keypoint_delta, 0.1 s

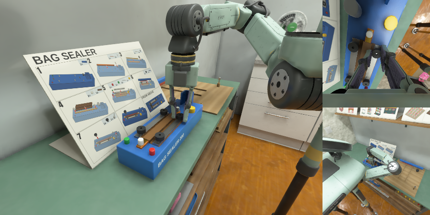R 58 236 437, 1 100 0, 97 -1 -24, 22. Base. Camera 323, 0 45 89, 100 0 0

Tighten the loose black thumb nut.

R499501501522500494479500503 B500500500
